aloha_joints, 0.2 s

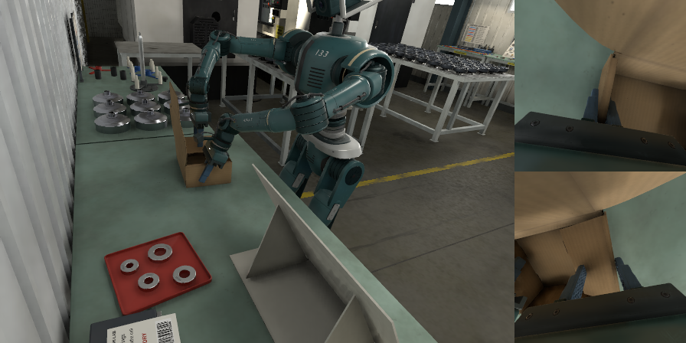R joints 93 28 -113 89 93 -66 65, 492 -115 929, 2 4 -100, -8 -100 -5, 53. L joints 81 25 -108 92 53 -60 78, 535 80 884, 43 -3 -90, -8 -100 0, 9. Torso joints 463. Base. Camera 810 992 1454, -41 -77 -49, -90 42 9
[1.409, 0.432, -1.890, 1.603, 0.928, -1.052, 1.354, 0.08, 1.619, 0.488, -1.965, 1.558, 1.627, -1.151, 1.127, 0.48, 0.463, 0.000, 0.000, 0.000]

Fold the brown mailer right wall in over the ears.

[1.396, 0.427, -1.896, 1.594, 0.916, -1.042, 1.362, 0.00, 1.619, 0.456, -2.041, 1.606, 1.448, -1.074, 1.286, 0.46, 0.464, 0.000, 0.000, 0.000]
